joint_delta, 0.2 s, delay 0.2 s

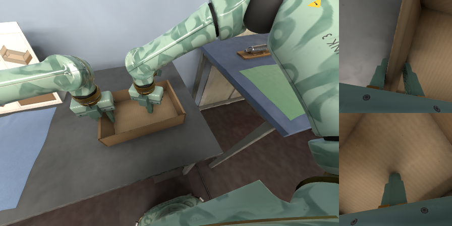R joints 131 9 -124 94 132 -71 122, 535 -30 15, 0 1 -100, -49 -87 -1, 0. L joints 113 35 -98 106 122 -102 105, 528 141 25, 0 3 -100, 3 -100 -3, 30. Torso joints 139. Base. Head -17 54. Camera 232 -22 398, 56 -17 -81, -29 -96 0

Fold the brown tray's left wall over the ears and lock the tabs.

R491497496495495504498500 L502498489493504487501494 T499 B500500500
